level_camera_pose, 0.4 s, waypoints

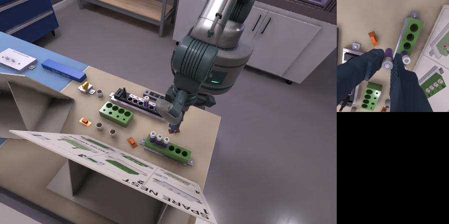R 89 474 316, 0 100 -1, -36 -1 -93, 17. Base. Camera 605, 11 79 61, 99 -14 0
R522618329500600499464499407017 B500500500

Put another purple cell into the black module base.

R509613347500600500464500407011
